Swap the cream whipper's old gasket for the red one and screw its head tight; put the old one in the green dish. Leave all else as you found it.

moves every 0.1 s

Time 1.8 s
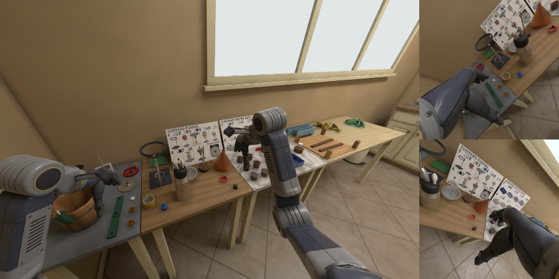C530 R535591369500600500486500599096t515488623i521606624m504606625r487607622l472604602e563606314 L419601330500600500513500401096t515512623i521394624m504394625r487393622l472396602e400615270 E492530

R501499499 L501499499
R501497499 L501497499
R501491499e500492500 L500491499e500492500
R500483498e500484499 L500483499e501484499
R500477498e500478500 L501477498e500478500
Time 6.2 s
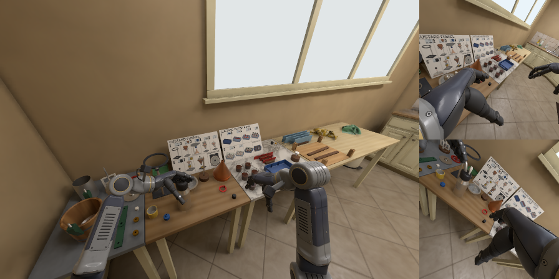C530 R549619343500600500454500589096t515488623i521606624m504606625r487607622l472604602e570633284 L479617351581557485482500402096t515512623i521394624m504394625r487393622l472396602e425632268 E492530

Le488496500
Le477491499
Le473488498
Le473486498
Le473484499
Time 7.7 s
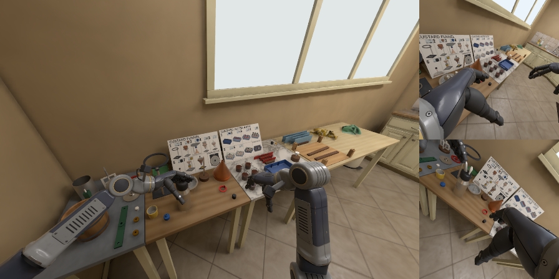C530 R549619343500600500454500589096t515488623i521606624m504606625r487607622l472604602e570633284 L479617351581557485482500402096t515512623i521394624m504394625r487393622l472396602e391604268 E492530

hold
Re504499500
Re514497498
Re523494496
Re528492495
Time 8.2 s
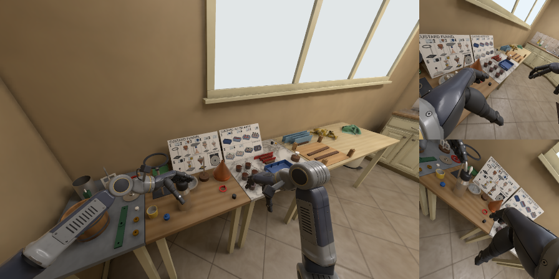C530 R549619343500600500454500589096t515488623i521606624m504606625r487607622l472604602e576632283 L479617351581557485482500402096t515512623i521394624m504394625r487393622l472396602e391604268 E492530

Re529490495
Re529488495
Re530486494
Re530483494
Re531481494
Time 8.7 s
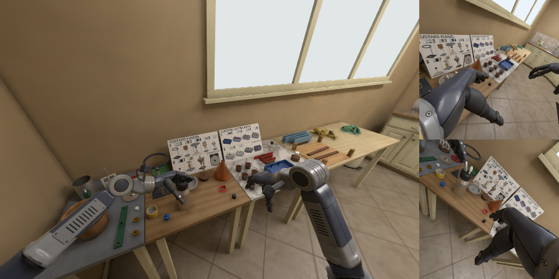C530 R549619343500600500454500589096t515488623i521606624m504606625r487607622l472604602e593625280 L479617351581557485482500402096t515512623i521394624m504394625r487393622l472396602e391604268 E492530

Re531478494
Re531474494
Re530471494
Re528469494
Re518478496
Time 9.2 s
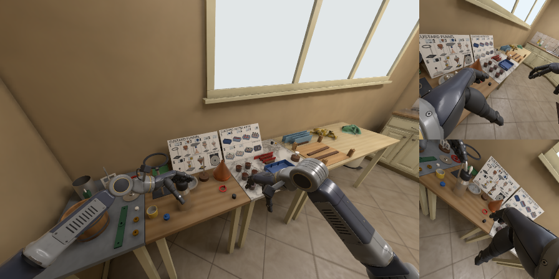C530 R549619343500600500454500589096t515488623i521606624m504606625r487607622l472604602e610609276 L479617351581557485482500402096t515512623i521394624m504394625r487393622l472396602e391604268 E492530

hold
hold
hold
B502499503
B510497511
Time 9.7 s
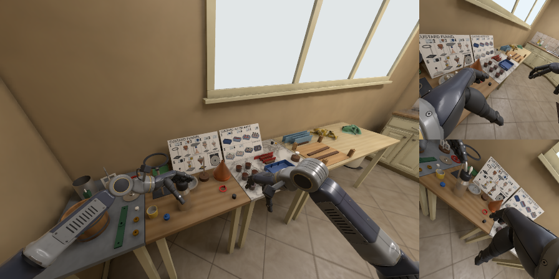C530 R549619343500600500454500589096t515488623i521606624m504606625r487607622l472604602e611608276 L479617351581557485482500402096t515512623i521394624m504394625r487393622l472396602e391604268 E492530

B520494522
B529492534
B538490543
B545488550
B548487555
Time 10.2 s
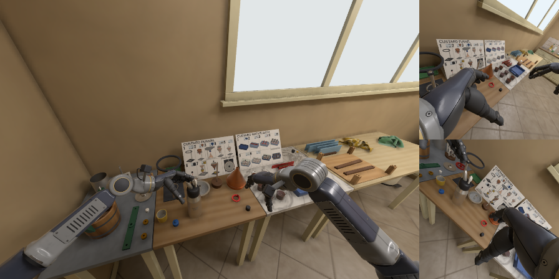C530 R549619344500600500454500589096t515488623i521606624m504606625r487607622l472604602e611608276 L479617352581557485482500402096t515512623i521394624m504394625r487393622l472396602e391604269 E492530

B550487558
B550487557
B547488554
B542489549
B535490541
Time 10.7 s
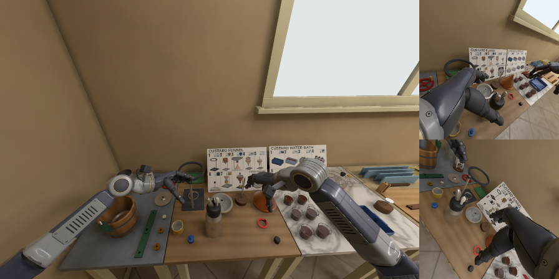C530 R549619343500600500454500589096t515488623i521606624m504606625r487607622l472604602e611608275 L479617351581557485482500402096t515512623i521394624m504394625r487393622l472396602e390604267 E492530

B527492531
B517495520
B507498509
hold
hold
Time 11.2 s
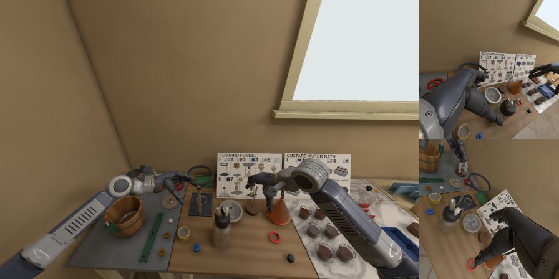C530 R549619342500600500454500589096t515488623i521606624m504606625r487607622l472604602e611608274 L479617350581557485482500402096t515512623i521394624m504394625r487393622l472396602e391604267 E492530

hold
hold
hold
hold
hold
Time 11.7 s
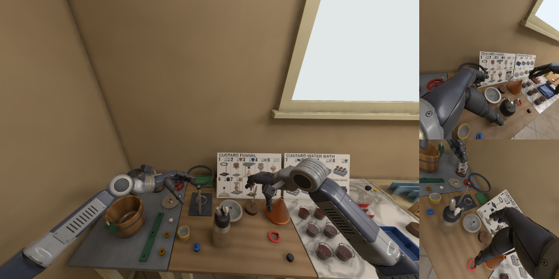C530 R549619343500600500454500589096t515488623i521606624m504606625r487607622l472604602e611608275 L479617351581557485482500402096t515512623i521394624m504394625r487393622l472396602e391604268 E492530

hold
R500499498 E499507
E494530
L500500500 E489560
E484585
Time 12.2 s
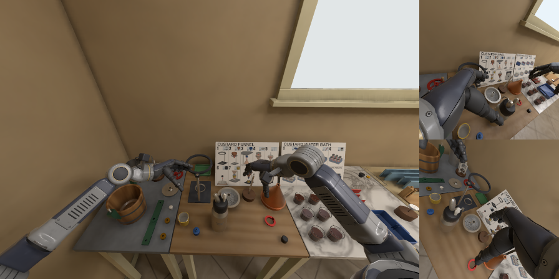C536 R547617345500600500452500588096t515488623i521606624m504606625r487607622l472604602e610606278 L477615351581557487484500401096t515512623i521394624m504394625r487393622l472396602e390602266 E491536

E483590
E486574
hold
hold
hold
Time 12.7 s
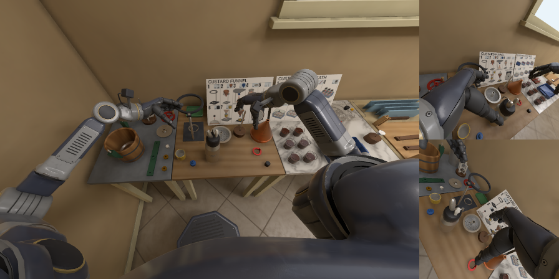C556 R540610351500600500446500584096t515488623i521606624m504606625r487607622l472604602e607599288 L469608352582557492491500400096t515512623i521394624m504394625r487393622l472396602e388596262 E487556

hold
hold
hold
hold
R494501498500496500500 L504511499500501498500
R487502498500492500500 L508524499500502497500
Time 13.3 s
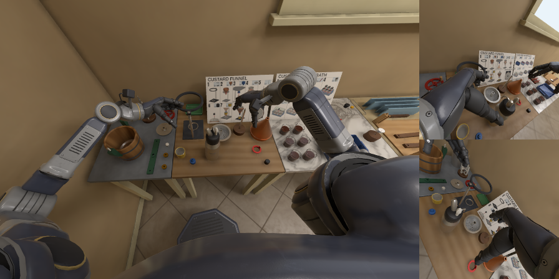C557 R538611351500600500443500582096t515488623i521606624m504606625r487607622l472604602e607599289 L470612353583556491490500401096t515512623i521394624m504394625r487393622l472396602e389597262 E487557

R481503498500488500500 L511536499499502495500
R478504497500485500500 L513544500499503494500e521529498
R476505497500483500500 L515547500499504494500e524528499
R476505497501483500500 L515548500499503494500e527527500
R476505497501484500500 L516548499499503493500e529525501
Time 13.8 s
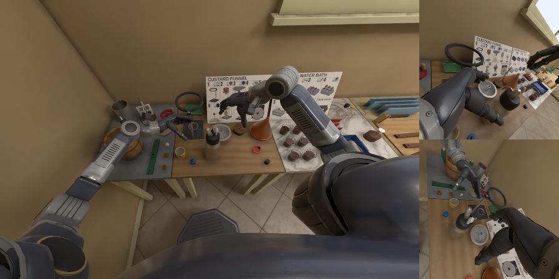C557 R525613349500600500421500561096t515488623i521606624m504606625r487607622l472604602e603599295 L478637353588545485483499401096t515512623i521394624m504394625r487393622l472396602e401613261 E487557

R476505496500484500500 L516548499500503494500e529521504
R475504497500484501500 L515547499500503494500e529517507
R476504497500484501500 L514546500499503494500e529513511
R476505497500483500500 L512539500499502495500e525507513
R476505497500484500500 L508528499500502497500
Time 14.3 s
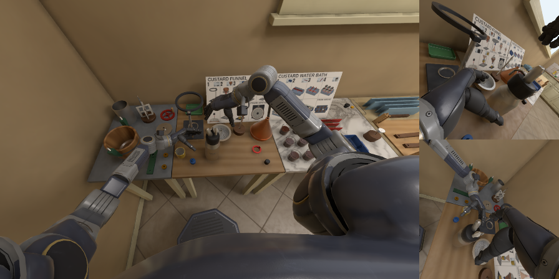C557 R511617348500600500406500533096t515488623i521606624m504606625r487607622l472604602e596598304 L486661352591535479477500403096t515512623i521394624m504394625r487393622l472396602e417622265 E487557

R480503497500487500500 L504514499500501499500
R486502497501490500500
R493500498
R498500498500499501500
hold
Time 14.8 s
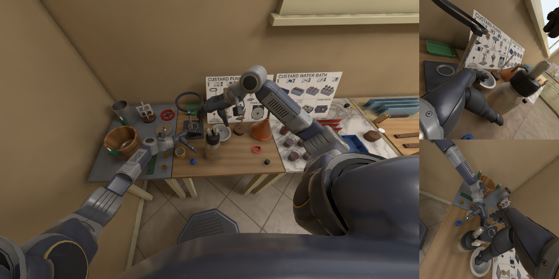C557 R506618348500600500402500521096t515488623i521606624m504606625r487607622l472604602e592597308 L487663353591534478477500403096t515512623i521394624m504394625r487393622l472396602e419622267 E487557

hold
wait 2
L499499498
hold
L500499498
hold
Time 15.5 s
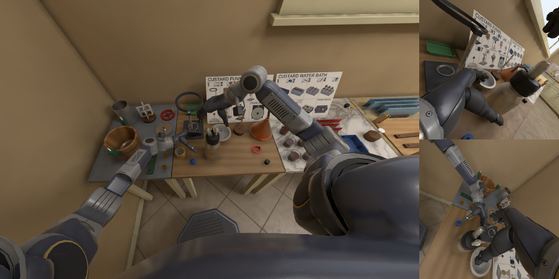C557 R506618348500600500402500522096t515488623i521606624m504606625r487607622l472604602e592598308 L487663352591534478477500403096t515512623i521394624m504394625r487393622l472396602e419622266 E487557

hold
R500511499500497500500t500504501i500496501m500496500r500496500l500497502 L507502497
R500524499500493500500m500495500r500495500 L516505495
R501531499500491500500i500494501m500495500r500495500l500497502e498510494 L525508494
R501532499500491500500t500503500i500497500m500499500r500496500l500497502 L529511493
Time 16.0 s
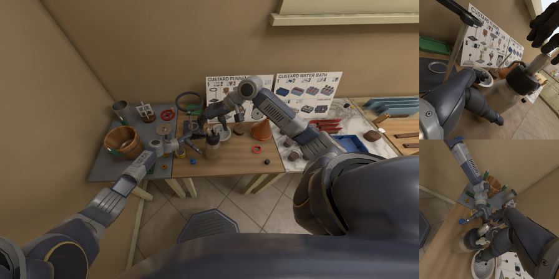C557 R506628348500600500401500511093t515492624i521600626m504601625r488601622l472601604e592601305 L495666351591534478477500403096t515512623i521394624m504394625r487393622l472396602e422623266 E487557

R500530499500492500500t500514502i500493501m500497500 L529511493
R499527499500494500500t500503500i500499500 L526509493
R499523499501497500500t500512502i500494501m500496500 L522507494
R500518499t500495499i500502499m500499500 L518506495
R500513499 L514505495
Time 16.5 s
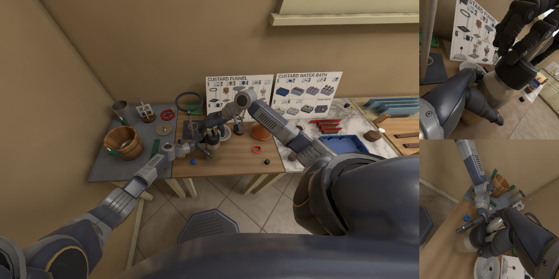C557 R506642348500600500400500504082t515500625i521596626m504598625r488599622l472598606e590607302 L508671348591534478477500403096t515512623i521394624m504394625r487393622l472396602e429625267 E487557

R500510499i500504499 L509504496
R500506499i500502500 L505501498
hold
hold
Rt500504500i500499500m500496500r500496500l500496502 Lt500496501m500504500r500504500l500503502
Rt500512500m500488500r500488500l500489503 Lt500489501m500512500r500512500l500509505
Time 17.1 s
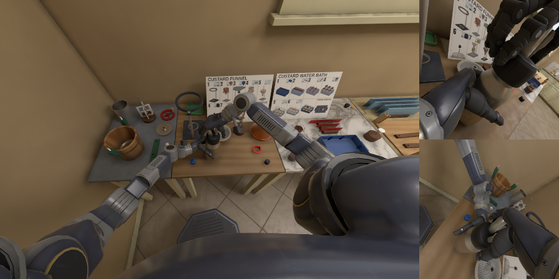C557 R506644348500600500400500504087t515496624i521599625m504597625r488598622l472597606e589608301 L510671348591534479477500403096t515511623i521394624m504395625r487394622l472396603e430626267 E487557

Rt500512500m500488500r500488500l500489503 Lt500489501m500512500r500512500
Rt500511500m500488500r500488500l500490501 Lt500487500m500512500r500512500l501509504
Rt500499500m500488500r500488500l500487500 Lt500488500m500512500r500512500l501510503
Rt500501500i500498501m500501500r500501500l500495501 Lt500488500m500512500r500507500l500510502
Rt501523498i499487502m500496499r500504500l500507500 Lt500490500i500506502m500502500r500500501l500501500
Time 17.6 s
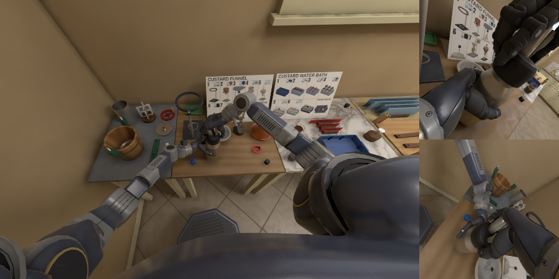C557 R506644348500600500400500504072t515504624i521598625m504584626r488581622l472578609e589608301 L510671348591534479477500403079t516496624i521394624m504411626r487409622l472410609e430626267 E487557

Rt503546491i499476501m500492498 Lt501468496i499518504m500506499r500499500l500495498
Rt505558481i499470499m500484497 Lt503448487i499528505m500512498r500502500
Ri499481499m501482496 Lt504444483i499529504m500516498r501508500l500498500
Rt505556478i499479497m501477495r500497500l500497500 Li500525503m500517497r501510500
Lr500509500
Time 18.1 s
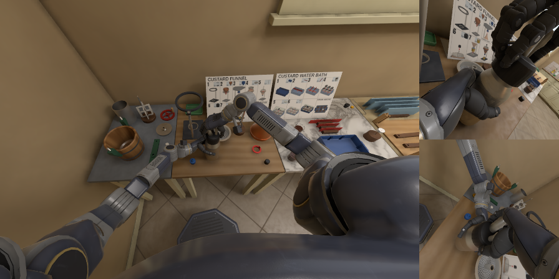C557 R507644348501600501400501504061t515510625i521587626m504586625r488585622l472587609e589608301 L509671348591534478477499403072t516492624i520400626m504411625r488408622l472406607e430626267 E487557

Rt505556479 Lr500507500l500502501
Rt505554479i499477498 Li500522502r500506500l500503501
Ll500501500
R498499498499499501500
R498499498499492501500 Lt503446483i501519503r500509500l500498499
R498499498499485502500
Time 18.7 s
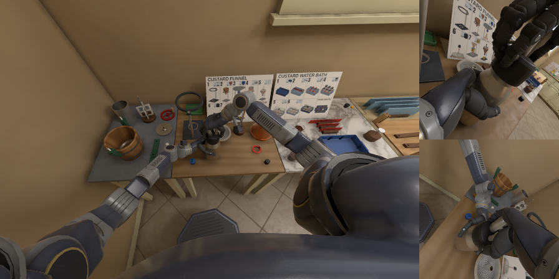C557 R507644349502600501400502498061t517511625i520587626m503587625r488583622l472584609e589607302 L509671348591534478477500403070t516492624i520403626m504411625r487408622l472407607e430626267 E487557

R498499498499481502500e494490514
R498499497499477501500 Li500524503r501507500
R497499496499474501500t495555479 Lr500506500
R497499496498471502500t490554479 L499499500500501500500
R498499495498466501500t485553479i503475498
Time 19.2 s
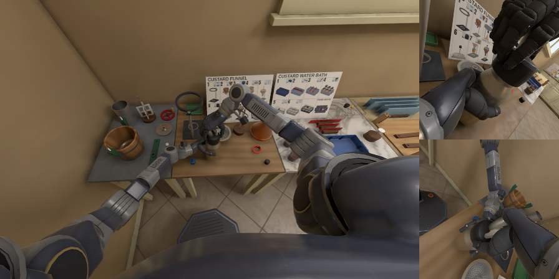C557 R507644349501600501408501460057t533514624i517588626m500583625r487582622l472584609e584602311 L510672347592534481479501402071t517492624i520403626m504411625r487408621l472406607e431627265 E487557

R498499494499461501500t480553479i504475498m505481496 Li501520503m501517498r500504500
R498499494499460501500e472480526
R498499495499464500500
R498499497498478500500t490554478i502477498m505476494 Lt501445483i500524503m500516498
R498499497498491500500t499553480r500492499
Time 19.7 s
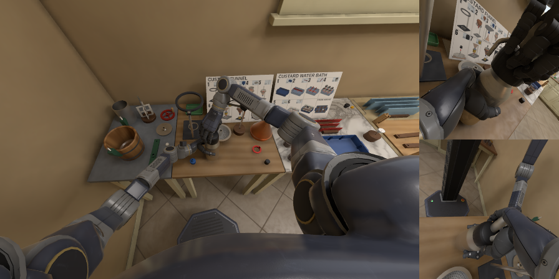C557 R507644349500600501445501417061t508512624i522587626m504589626r488584622l472584609e573594321 L509671348592533480479500402072t516492624i520400626m504411625r488408621l472406607e431626266 E487557

Lr500506500
Rt509553481i499480498 Li501519503r500507500
Rt507542489i499486499m500480496r500494500
R498498498t502515499i499495500m500493500r500498500
R498497498t499499500i499501500m500501500r500502500l500501500
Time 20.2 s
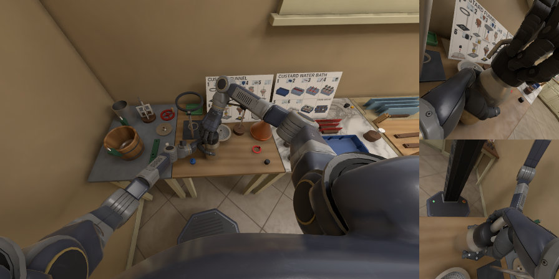C557 R507644348500600501447500415061t505511623i524586626m506588626r487583622l472584609e573594321 L509671348592533479478500402072t515492624i520399626m504411625r488407621l472406607e431626266 E487557

Rt498499499i499502500m500502500r500504500l500503500
Rt498498499i500504500m500504500r500505500l501501500
Rt499498499i500505500m500505500r500505500l500504500
Rt505486500i499514500m499511500r501511500l500508498
R499496498t509486500i497512499r501509500l500507498
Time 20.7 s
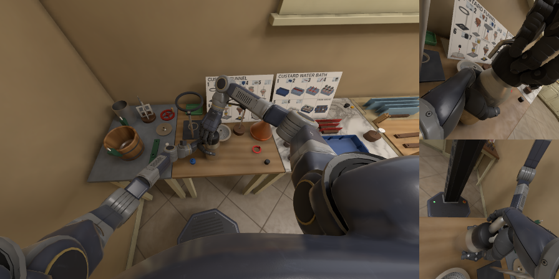C557 R507643348500600500447500415077t505503623i524595627m506596626r487591622l472591609e572593321 L509671348592533478477500403072t515492624i520399626m504411625r487407621l472406607e431626267 E487557

R499493499500501500500t509493501i497512497m499503499r500504500l500505498
R499484499500508500500t505502501i497507497m499497499
R499477499500518500500t502505501m499495500r500499500
R500484499500533500500i499505498m499496500e525507486
R501495498499547500500i501499500e532517475 Le497498503
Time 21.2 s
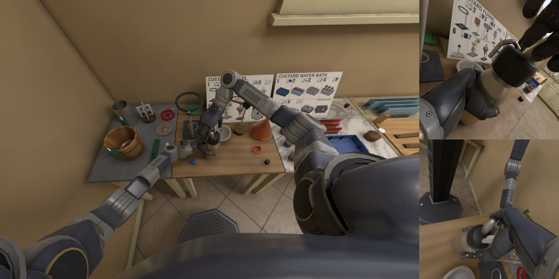C557 R506636348500600501425501434087t514498624i520604625m504596625r488595622l472595607e580594318 L510671347592533478477500403072t515492624i521399626m504411625r487407621l472406607e431626267 E487557

R501499498499553500500i501495501e531522468
R500499498500553500500t501501500i501495500
R499499498500552501500i501496499
R499500499500552501500
R499500499500551500500i500498499
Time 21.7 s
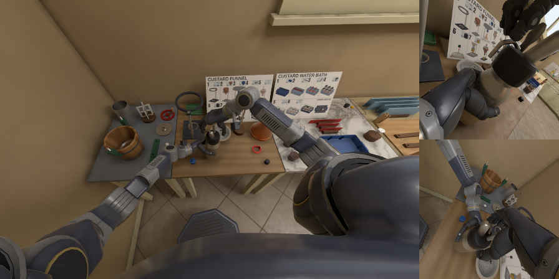C557 R506636348500600500404500529080t515499624i521595625m504595625r488595622l472595607e592607300 L510671348592533478477500403072t515492624i521399626m504411625r487407621l472406607e430625267 E487557

R499499498500551500500e495516487
R499499498500552500500
R499501499500552499500
R499510500500541499500
R500521499500527499500t500504500i500496500m500497500r500498500l500498501
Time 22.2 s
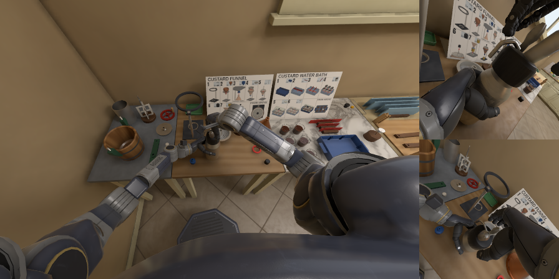C557 R506637348499600500466500594080t515499624i521594625m504595625r488595622l472595607e583616296 L510671348592533478477500403072t515492624i521399626m504411625r487407621l472406607e430625268 E487557

R500522498500514499500t500513500i500488500m500489500r500490500l501490502 Li500522503r500508501
R500515498t500514500i500487500m500488500r500489500l501489502
R501507499t500512500i500488500m500488500r500489500l500493501 Lt504446483m500517497r500509501
R501505498t501515500i500491501m500497500r500495500 Lt504446483i501518503r501511500
Rt502537493i499481499m501493499
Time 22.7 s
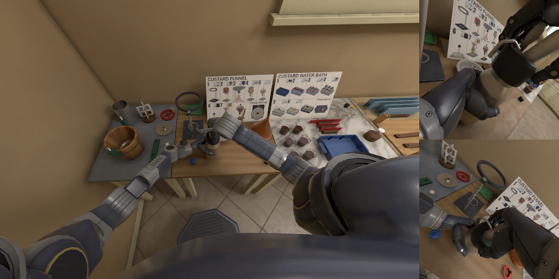C557 R506643349499600501478499598063t515507624i521586625m504586625r488582622l472584609e580620293 L510671348592534478477500403071t515492624i521402626m504410625r487407622l472406607e430625268 E487557

Rt505556482i499470495m501487497
Rt505555481i499468494m501485497
R501505499499495499500t505555480i499465493m501482497r500498500l500497500e506496501
R501505500499482499500e515491500
R500505500499469499500r500498500e523487499
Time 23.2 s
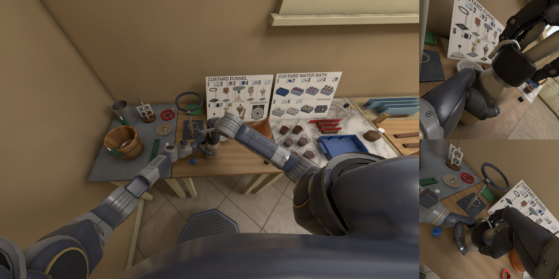C557 R506643349499600501466499594061t515511624i522587625m504587625r488581622l472582609e584618293 L510671348592533478477500403072t515492624i521400626m504410625r488407622l472406607e430625268 E487557

R501505499499459499500e528480503
R501505499499453499500e527474509
R500505499499452500500e520472514
R500505499499452500500
R500505499500451499500
